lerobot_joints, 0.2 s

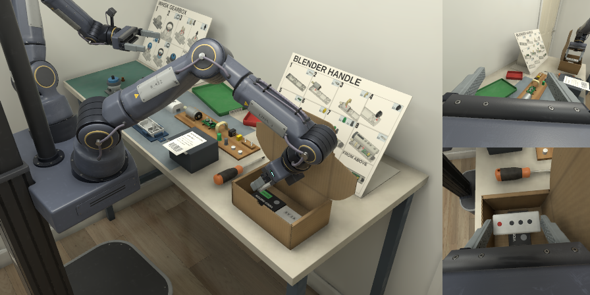R joints 34 48 -58 63 45 105 12, 321 -560 97, 6 62 -79, 100 -9 0, 85. L joints 15 17 -3 122 85 67 31, 457 123 263, 47 -88 -7, -88 -47 -6, 110. Torso joints 528. Base. Camera -339 -1097 766, 56 61 -56, 72 -69 -3
{"right_j1.pos": 33.9, "right_j2.pos": 48.1, "right_j3.pos": -58.2, "right_j4.pos": 63.0, "right_j5.pos": 45.1, "right_j6.pos": 104.8, "right_j7.pos": 12.2, "right_grip.pos": 77, "left_j1.pos": 15.0, "left_j2.pos": 17.1, "left_j3.pos": -3.4, "left_j4.pos": 121.7, "left_j5.pos": 84.8, "left_j6.pos": 66.8, "left_j7.pos": 31.4, "left_grip.pos": 100, "t1.pos": 527.9, "forward.pos": 0.0, "left.pos": 0.0, "turn_left.pos": 0.0}

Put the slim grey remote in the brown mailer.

{"right_j1.pos": 35.5, "right_j2.pos": 51.2, "right_j3.pos": -56.4, "right_j4.pos": 63.2, "right_j5.pos": 46.3, "right_j6.pos": 101.6, "right_j7.pos": 11.2, "right_grip.pos": 70, "left_j1.pos": 15.0, "left_j2.pos": 17.1, "left_j3.pos": -3.4, "left_j4.pos": 121.7, "left_j5.pos": 84.8, "left_j6.pos": 66.8, "left_j7.pos": 31.4, "left_grip.pos": 100, "t1.pos": 527.9, "forward.pos": 0.1, "left.pos": 0.0, "turn_left.pos": 0.0}
